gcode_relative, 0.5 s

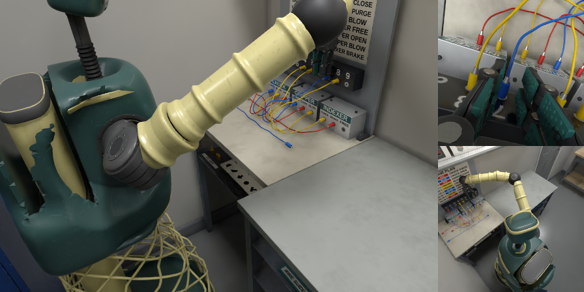R 832 -36 1099, 1 1 -100, -4 100 1, 24. Base. Camera -24 -911 1585, 35 75 -56, 88 -47 -9

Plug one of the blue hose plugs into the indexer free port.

G91 G1 X-64.4 Y82.2 Z44.3 A0.1 B-0.3 C30.4 S24.0
